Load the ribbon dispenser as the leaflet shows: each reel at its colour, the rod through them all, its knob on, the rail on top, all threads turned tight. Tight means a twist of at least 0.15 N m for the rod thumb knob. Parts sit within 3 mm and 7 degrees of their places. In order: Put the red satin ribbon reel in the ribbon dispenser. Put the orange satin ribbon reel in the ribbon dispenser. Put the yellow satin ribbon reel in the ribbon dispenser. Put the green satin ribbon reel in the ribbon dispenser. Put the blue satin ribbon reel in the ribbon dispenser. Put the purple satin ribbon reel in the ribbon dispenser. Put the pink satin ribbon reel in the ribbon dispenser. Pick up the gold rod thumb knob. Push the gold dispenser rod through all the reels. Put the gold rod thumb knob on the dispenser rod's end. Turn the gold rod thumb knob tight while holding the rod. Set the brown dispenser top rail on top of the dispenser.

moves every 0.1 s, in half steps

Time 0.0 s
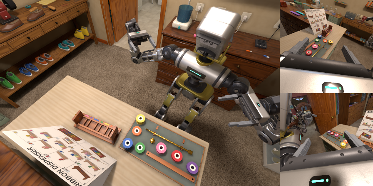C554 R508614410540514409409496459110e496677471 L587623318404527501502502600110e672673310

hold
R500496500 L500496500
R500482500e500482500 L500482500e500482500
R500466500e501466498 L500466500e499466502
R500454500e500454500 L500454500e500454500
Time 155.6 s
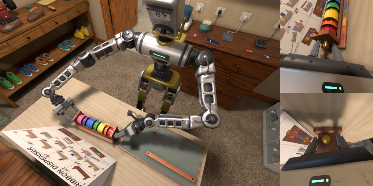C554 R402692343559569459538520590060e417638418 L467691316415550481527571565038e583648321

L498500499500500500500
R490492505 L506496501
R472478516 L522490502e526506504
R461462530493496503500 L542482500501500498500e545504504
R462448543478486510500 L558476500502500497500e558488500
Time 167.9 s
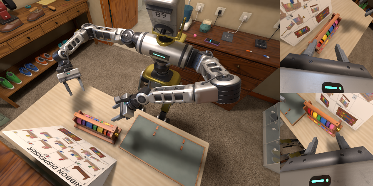C554 R410657366532573439411500454060e415620468 L466654330430571498496500600060e570588320

hold
hold
hold
hold
hold
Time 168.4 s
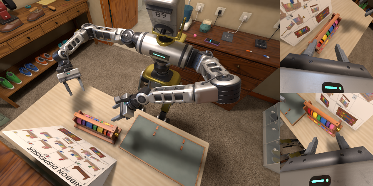C554 R410657366532573439411500454060e415620468 L466654330430571498496500600060e570588320

done
